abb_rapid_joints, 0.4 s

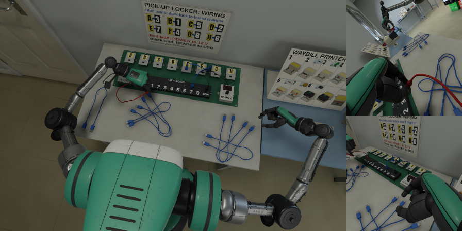R joints -1 73 35 88 121 -89 -11, 420 -435 222, -19 60 -78, 93 35 4, 11, tips 15 28 124, 15 66 125, 7 43 74, -10 40 66, -21 40 59. L joints 76 49 -61 86 126 -77 -70, 510 117 147, -4 -33 -94, 17 93 -33, 0, tips 15 -37 124, 16 -59 127, 7 -45 63, -10 -43 56, -22 -42 51. Torso joints 208. Base. Camera 98 -89 1061, 31 6 -95, 17 -98 0
T_ROB_R: MoveAbsJ [-1.5,72.7,34.8,88.2,120.6,-89.0,-10.9], vmax, fine, tool0;
T_ROB_R: g_MoveTo 11.3;
T_ROB_R: Set_thumb [14.9,28.2,124.2];
T_ROB_R: Set_index [15.2,65.7,125.4];
T_ROB_R: Set_middle [6.7,43.4,74.1];
T_ROB_R: Set_ring [-9.7,40.1,65.9];
T_ROB_R: Set_little [-21.0,39.6,59.5];
T_ROB_L: MoveAbsJ [76.0,48.7,-60.8,86.0,125.6,-76.8,-70.5], vmax, fine, tool0;
T_ROB_L: g_MoveTo 0.0;
T_ROB_L: Set_thumb [15.1,-37.3,124.4];
T_ROB_L: Set_index [15.5,-58.5,126.6];
T_ROB_L: Set_middle [6.6,-45.5,63.1];
T_ROB_L: Set_ring [-10.3,-42.9,55.7];
T_ROB_L: Set_little [-21.9,-41.8,50.6];
Set_torso [207.9];
Set_base [0.0,0.0,0.0];

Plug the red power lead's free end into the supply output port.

T_ROB_R: MoveAbsJ [-1.5,72.7,34.7,88.1,120.6,-88.9,-10.9], vmax, fine, tool0;
T_ROB_R: g_MoveTo 11.6;
T_ROB_R: Set_thumb [15.0,28.1,124.2];
T_ROB_R: Set_index [15.2,65.5,125.3];
T_ROB_R: Set_middle [6.6,43.7,73.7];
T_ROB_R: Set_ring [-9.8,40.2,66.0];
T_ROB_R: Set_little [-21.1,39.5,59.1];
T_ROB_L: MoveAbsJ [74.2,54.4,-60.9,84.2,127.1,-67.0,-50.2], vmax, fine, tool0;
T_ROB_L: Set_thumb [16.1,-48.8,120.6];
T_ROB_L: Set_index [17.9,-42.9,121.1];
T_ROB_L: Set_middle [6.6,-44.6,63.6];
T_ROB_L: Set_ring [-10.5,-43.2,55.6];
T_ROB_L: Set_little [-21.5,-41.8,50.5];
Set_base [0.0,0.1,0.0];
